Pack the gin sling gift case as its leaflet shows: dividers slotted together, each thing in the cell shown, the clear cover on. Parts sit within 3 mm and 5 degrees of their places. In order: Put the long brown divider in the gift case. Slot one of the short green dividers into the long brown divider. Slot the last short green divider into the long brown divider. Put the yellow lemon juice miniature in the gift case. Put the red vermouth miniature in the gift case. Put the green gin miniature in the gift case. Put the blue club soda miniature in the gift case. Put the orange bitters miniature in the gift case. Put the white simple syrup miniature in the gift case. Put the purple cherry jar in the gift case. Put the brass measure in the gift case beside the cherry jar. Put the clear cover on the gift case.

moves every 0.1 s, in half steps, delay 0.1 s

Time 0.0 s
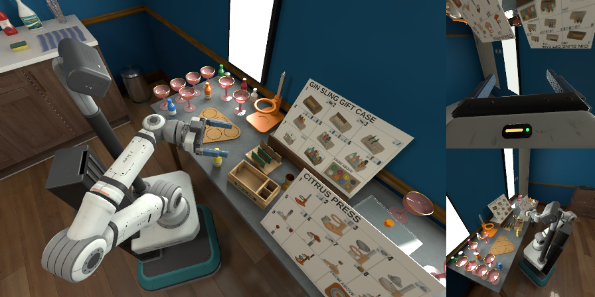C552 R504622364599508488512504599110e414629284

hold
R500496500
R500484500e500484500
R500470500e500468500
R500458500e500456500
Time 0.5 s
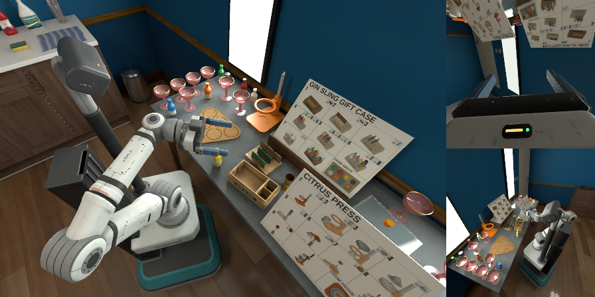C552 R504620364599508488512503599110e414628284

R500448500e500454502
R500444500e500454502
R500450500e500456502
R500458500e500458500
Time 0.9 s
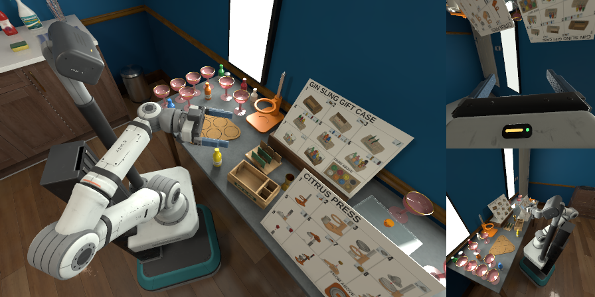C552 R504609364599508488512503599110e414618284

R500460500e500458500
R500458500e500458500
R500458500e500458500
R500458500e500458500
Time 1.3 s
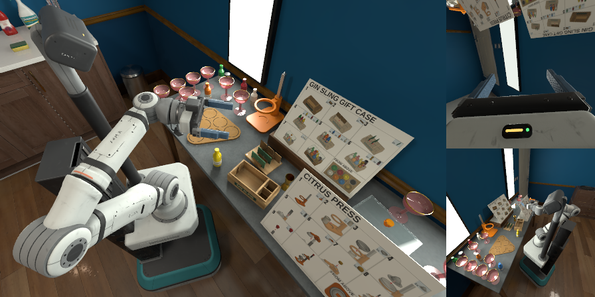C552 R504600364599508488512503599110e414609284

R500460500e500458500
R500466500e498458500
R500480500e498468500
hold
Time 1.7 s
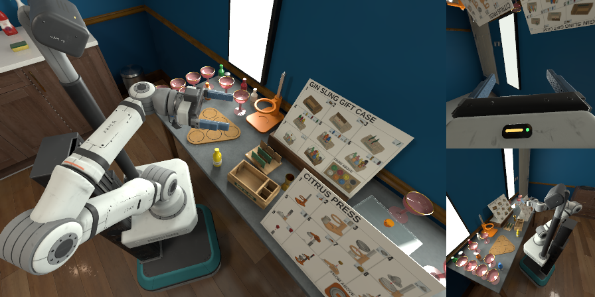C552 R504592364599508488512504599110e414600284

hold
hold
hold
hold
B497500500
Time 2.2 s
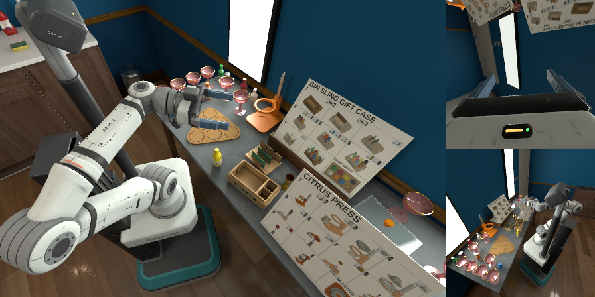C552 R504592364599508488512503599110e414599284

B489500500
B482500501
B481500501
B488500501
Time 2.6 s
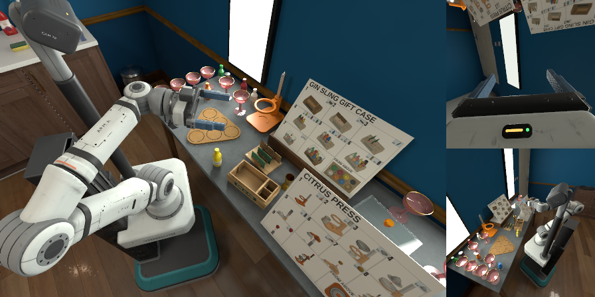C552 R500592363599508488512503599110e410598283

B496500498
B499500491
B500500480
B500500466
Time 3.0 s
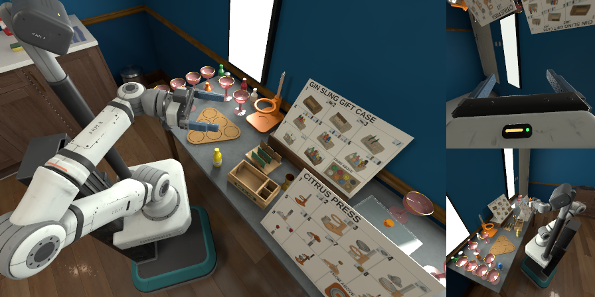C552 R498592362599509488512504599110e407599283

B500500454
R500500500 B500501444
B500501431
R502500498 B500502420
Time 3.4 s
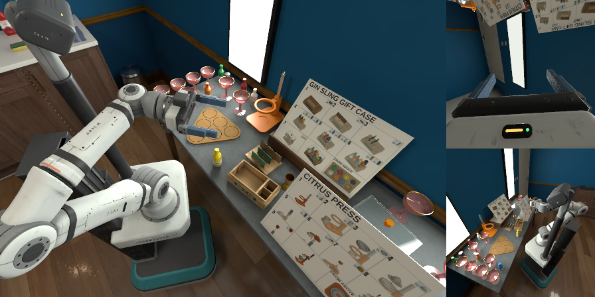C552 R498592356598508480520504598110e402598283

B500503410
R500500498 B500503403
B500504396
B499506391
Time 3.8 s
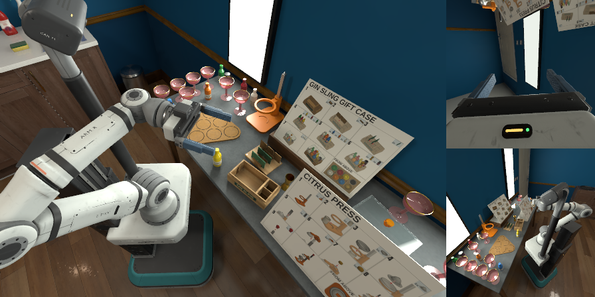C552 R499592340593508463536503593110e391599286

R498500502500502500500 B500506384
B500508381
B500510379
R498498504 B500511379
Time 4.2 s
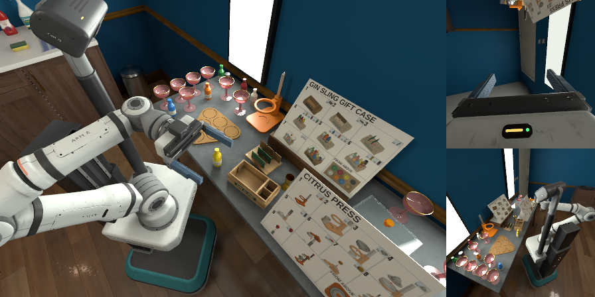C552 R495592320582509443557503582110e378598292

B501511377
B499515385
B501514392
B503514394
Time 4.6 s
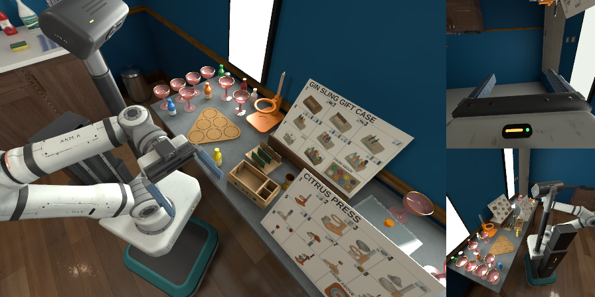C552 R485592303565508424576504565110e365598304

B501519408
R499496520 B502518420
B505517425
B504521436
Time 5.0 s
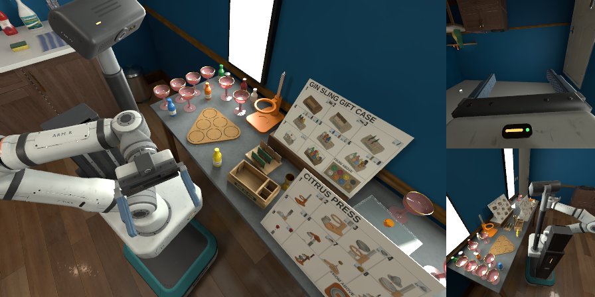C552 R471592288545508411589504545110e355598316

B504521441
B504521445
R500502496500498500500 B503524461
B503524472
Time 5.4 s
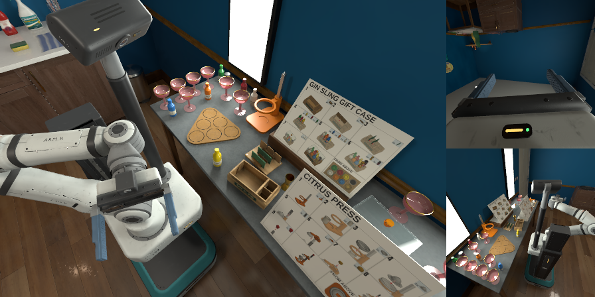C552 R462592278533509406594503533110e351598324

hold
R500500498 B500525490
B493525493
B484525499
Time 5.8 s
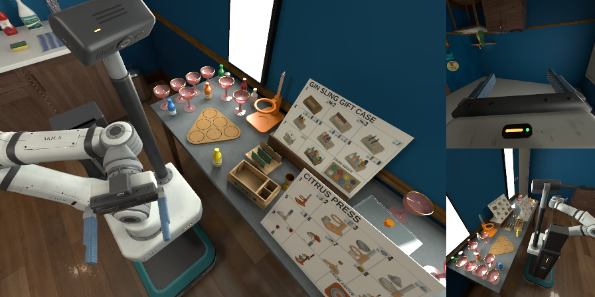C552 R459592277529508405596504529110e350598327

B475524509
R500498504 B469523516
B463522518
B457522518
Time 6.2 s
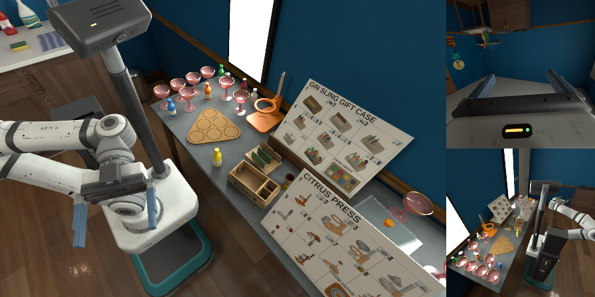C552 R451592284526508404596504526110e344598337

B452521518
B449520519
B447519519
B446519519
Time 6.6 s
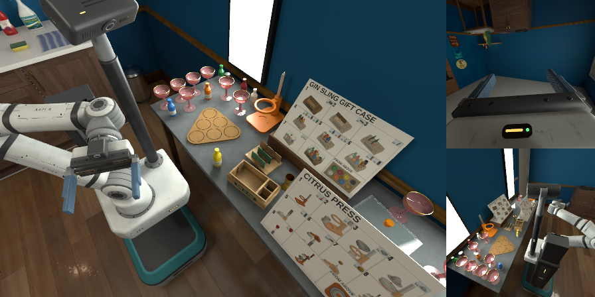C552 R440592300526508404596504526110e332598353

B447518520
B448517520
B451517520
B456516520
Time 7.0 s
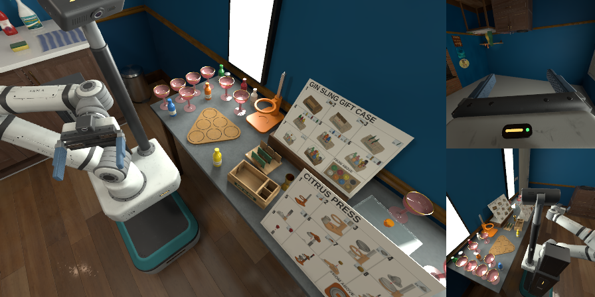C552 R427592318526508404596504526110e319598371

B461515520
B467515520
R500500500 B474515521
B482515521
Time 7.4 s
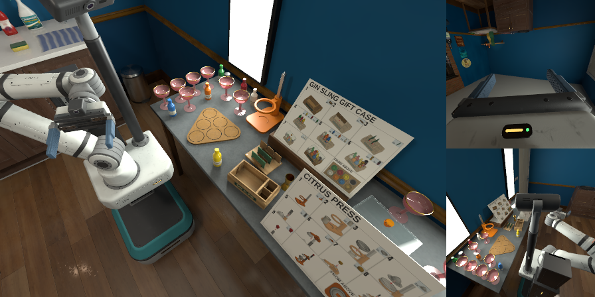C552 R417592331526508404596504526110e309598384

B490514521
B496514522
B500514522
B501513524
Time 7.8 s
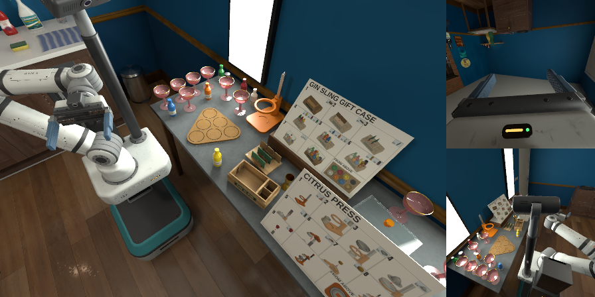C552 R416592336528508404596504528110e307598387

B501513528
B500513535
B500513543
B500512552
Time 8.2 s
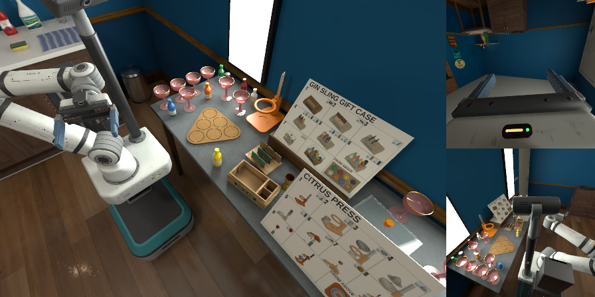C552 R420592339532508406594504533110e308598384

B501512559
B501511566
B501510575
B500510583
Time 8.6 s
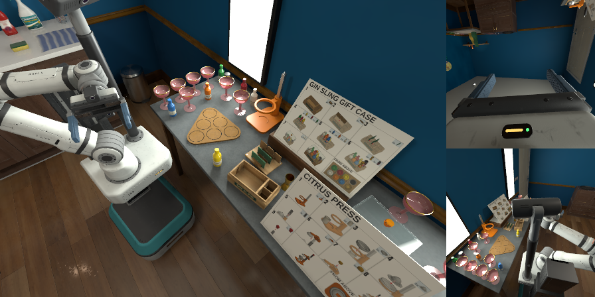C552 R427592345543508410590504544110e312598377

R500500502500498500500 B500509592
B500509601
B500507608
B500506613
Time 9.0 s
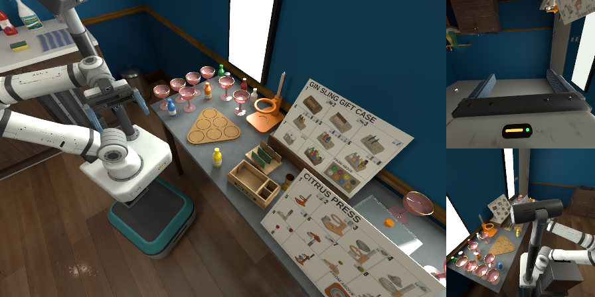C552 R438592356559508419581504559110e318598367

B502506618
B501503617
B500500616
B502502620
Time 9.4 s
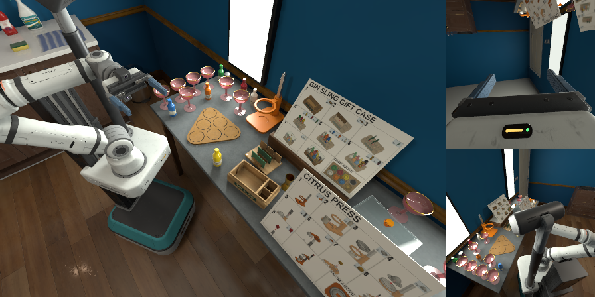C552 R448592375576508436564504576110e328598357

B501499618
B498494613
B499497615
B499496617
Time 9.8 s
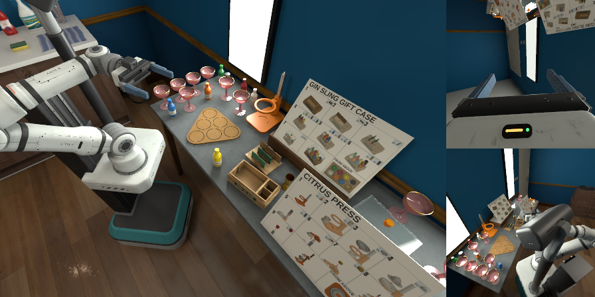C552 R452592394590508457543503590110e343598348

B497491610
B499495608
B500494606
B498489596
